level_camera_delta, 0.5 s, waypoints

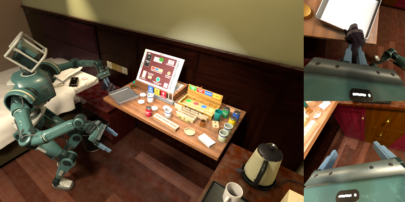R -219 804 751, 76 64 -11, -14 0 -99, 110. L -392 882 1520, 41 82 -39, -68 0 -73, 14. Base. Camera 1239, 0 57 82, 100 0 0

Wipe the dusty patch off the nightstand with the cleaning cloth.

R499498502499500500500 L500500502499501500494 B571500439
